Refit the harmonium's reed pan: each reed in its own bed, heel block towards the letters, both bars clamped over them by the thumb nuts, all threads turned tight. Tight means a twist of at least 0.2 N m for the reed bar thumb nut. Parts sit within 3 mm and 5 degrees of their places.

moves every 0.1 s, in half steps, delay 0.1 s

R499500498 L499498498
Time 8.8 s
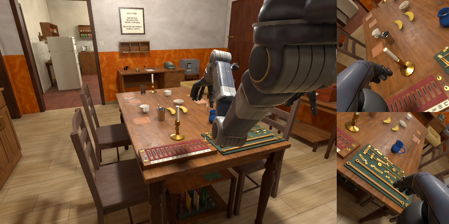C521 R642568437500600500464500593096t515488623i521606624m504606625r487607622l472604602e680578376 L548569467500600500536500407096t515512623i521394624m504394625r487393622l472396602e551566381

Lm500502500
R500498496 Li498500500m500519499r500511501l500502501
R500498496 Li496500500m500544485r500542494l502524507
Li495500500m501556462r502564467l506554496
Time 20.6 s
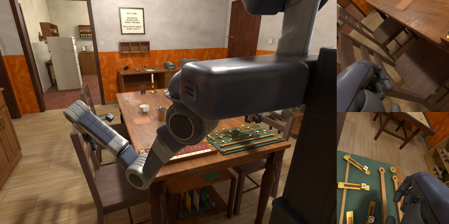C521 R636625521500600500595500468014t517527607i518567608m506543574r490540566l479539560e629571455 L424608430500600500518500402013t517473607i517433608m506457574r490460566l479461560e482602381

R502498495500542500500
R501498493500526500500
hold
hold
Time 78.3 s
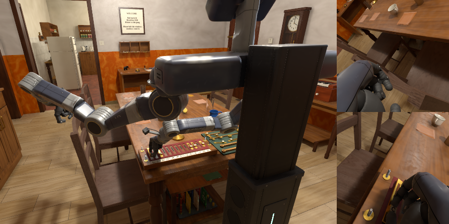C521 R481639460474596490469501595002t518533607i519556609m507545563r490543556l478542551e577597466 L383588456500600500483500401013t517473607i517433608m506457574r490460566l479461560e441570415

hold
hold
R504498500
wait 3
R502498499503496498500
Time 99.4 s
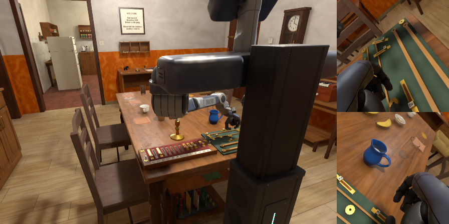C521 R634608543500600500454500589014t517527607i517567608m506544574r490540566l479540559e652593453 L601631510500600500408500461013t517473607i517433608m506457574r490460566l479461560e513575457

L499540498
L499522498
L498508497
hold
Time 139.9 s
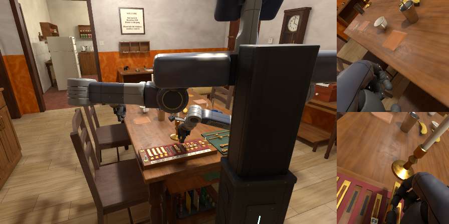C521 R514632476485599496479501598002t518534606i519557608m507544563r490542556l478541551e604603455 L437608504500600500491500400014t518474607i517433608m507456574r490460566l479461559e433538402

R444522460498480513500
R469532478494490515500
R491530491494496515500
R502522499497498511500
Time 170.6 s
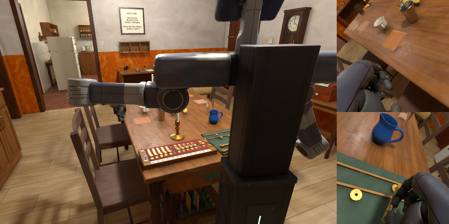C521 R612631514494600501496499600002t519534606i518556608m507544563r490543556l478541551e652606422 L437608504500600500491500400014t518474607i517433608m507456574r490460566l479461559e433538402

R383498451500490504500e462520505
R385498450499490503500e463518512
R386500451497490504500e461516517
R386500451498490505500e460512522
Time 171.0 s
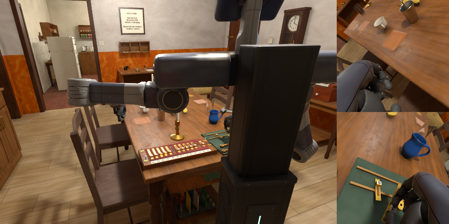C521 R589631505492600500490499599002t519534606i518556608m507544563r490543556l478541551e645609423 L437608504500600500491500400014t518474607i517433608m507456574r490460566l479461559e433538402

R385500450498492505500e461508529
R385498450497490504500t499504497i502490493m500501500e460504539
R386500451499490503500e458500548
R386500451500490504500e456496557
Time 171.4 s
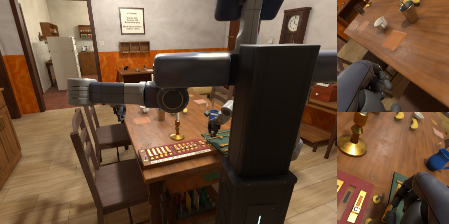C521 R559631493489599498482500598002t518534606i518556608m507545563r490543556l478541551e633611433 L437608504500600500491500400014t518474607i517433608m507456574r490460566l479461559e434538402

R386498451498490505500e449490565
R386498451498490505500e440484565
R385500450498490505500e429480562
R387500449498490505500e424476556
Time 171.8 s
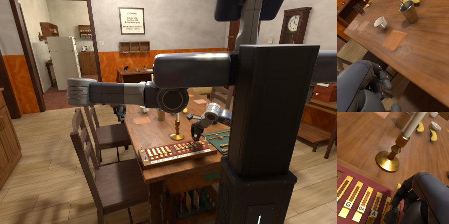C521 R533631482487599495475501597002t518534606i518556608m507545563r490543556l478541551e620608447 L437608504500600500491500400014t518474607i517433608m507456574r490460566l479461559e434538402

R394502454498492505500
R409510459498492508500
R438522471496494514500
R468532484495496516500
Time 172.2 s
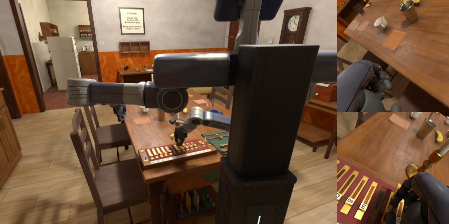C521 R513634473481598493470502595002t518534606i518556608m507545563r490543556l478541551e607605452 L437608504500600500491500400014t518474607i517433608m507456574r490460566l479461559e434538402

R492530493496498514500
R501522497499500510500
R502512499498500505500
hold
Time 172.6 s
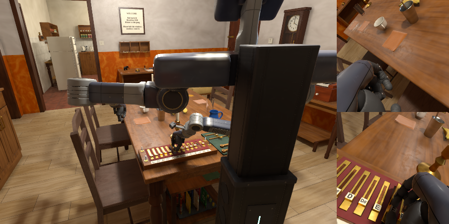C521 R511639473474596490469502595002t518534606i518556608m507545563r490543556l478541551e610608448 L437608504500600500491500400014t518474607i517433608m507456574r490460566l479461559e434538402

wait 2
R503498498
hold
R504498500
R504498500t498504497i502489493
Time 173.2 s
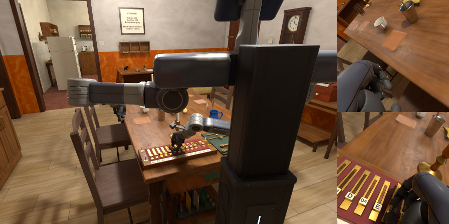C521 R511639473474596490469502595002t518534606i519556608m507545563r490543556l478541551e610608448 L437608504500600500491500400014t518474607i517433608m507456574r490460566l479461559e433538402

R503498498
hold
hold
R503502498502496499500
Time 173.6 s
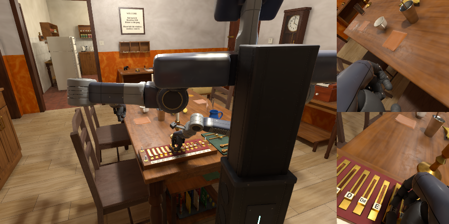C521 R511639473474596490469502595002t517534606i519556608m507545563r490543556l478541551e610608448 L437608504500600500491500400014t518474607i517433608m507456574r490460566l479461559e433538402

R503504498502494499500
R502506499502496499500e505496504
R502508499e503498505
R502508499
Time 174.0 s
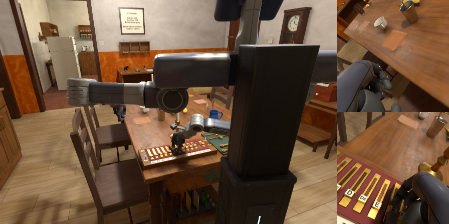C521 R512641473476596490466501594002t517534606i519556608m507545563r490543556l478541551e611608448 L437608504500600500491500400014t518474607i517433608m507456574r490460566l479461559e434538402

R502508499
R502504499504500503500
R503502501506500503500
R503502501506500503500
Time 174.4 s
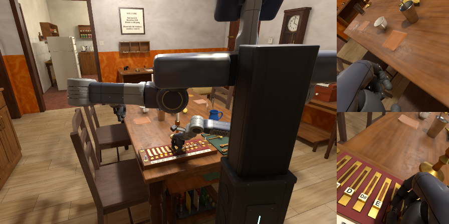C521 R512642473475596492466499594002t517534606i519556608m507545563r490543556l478541551e612608447 L437608504500600500491500400014t518474607i517433608m507456574r490460566l479461559e433538402

R503502501508500502500
R504502500508500498500
R505500497507500492500
R503502498508500482500
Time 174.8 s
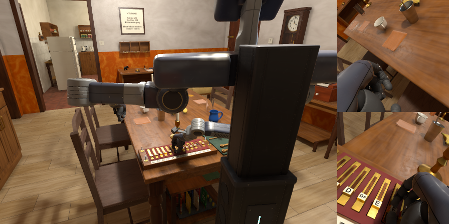C521 R512643473475597497466494594002t518534606i519556608m507545563r490543556l478541551e612609447 L437608504500600500491500400014t518474607i517433608m507456574r490460566l479461559e433538402

R501502497509500475500
R499504498509500470500
R498506497509500472500
R499504498506500483500
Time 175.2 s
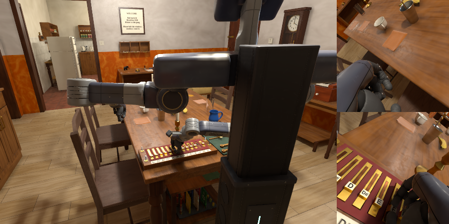C521 R512643473494600504465494593002t518533606i519556608m507545563r490543556l478541551e602604453 L437608504500600500491500400014t518474607i517433608m507456574r490460566l479461559e433538402

R502504499
hold
hold
Rt499502499i501494496 L502486499
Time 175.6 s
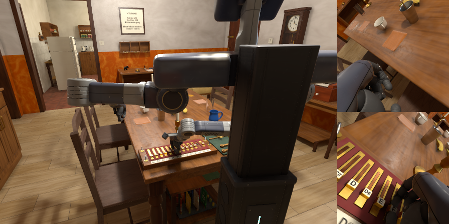C521 R512643473499600506464494593002t518533606i519556608m507545563r490543556l478541551e600603453 L437608504500600500491500400014t518474607i517433608m507456574r490460566l479461559e434538402

R503502498t500499500i500499500 L502470499
R503500498t500498500i500501500 L503448498e503468501
Rt500496501i500503500 L503430498
R502498499t500496501i500504500 L503420496
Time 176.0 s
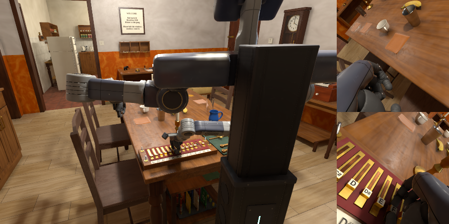C521 R512643473500600505464495593005t518531606i518558608m507545563r490543556l478541551e600603453 L437597504500600500491500400014t518474607i517433608m507456574r490460566l479461559e434532401

R502492499t500493499i499510499m500499503r500499502l500499501 L503418496
R501480497t499492500i499508500m500499506r500497503l501497503 L501420497e508460502
R503466498498500501500t500497500r500498506l500498505e497490515 L502426499e506472503
R515452503496500500500t500501500m499500506r500499504 L502444499e500500500
